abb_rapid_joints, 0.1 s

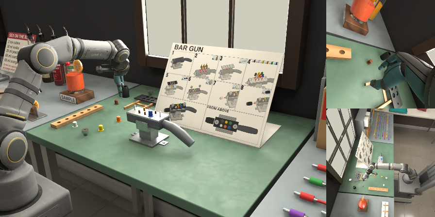R joints -17 36 -20 69 44 55 -61, 610 119 854, 0 -1 -100, 71 71 0, 21, tips 13 16 104, 12 63 106, 6 36 62. Torso joints 365. Base. Camera -268 -822 1284, 72 59 -37, 62 -78 -5
MoveAbsJ [-17.2,35.8,-20.3,69.3,44.4,54.6,-61.3], vmax, fine, tool0;
g_MoveTo 21.1;
Set_thumb [12.5,16.1,104.4];
Set_index [12.2,63.3,105.7];
Set_middle [5.6,36.4,62.1];
Set_torso [365.4];
Set_base [0.0,0.0,0.0];

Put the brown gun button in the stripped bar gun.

MoveAbsJ [-20.3,44.2,-19.4,59.7,43.6,52.5,-55.0], vmax, fine, tool0;
g_MoveTo 21.5;
Set_thumb [12.2,15.4,104.1];
Set_index [12.1,63.2,105.7];
Set_middle [5.5,36.8,61.8];
Set_base [0.2,-0.2,0.0];
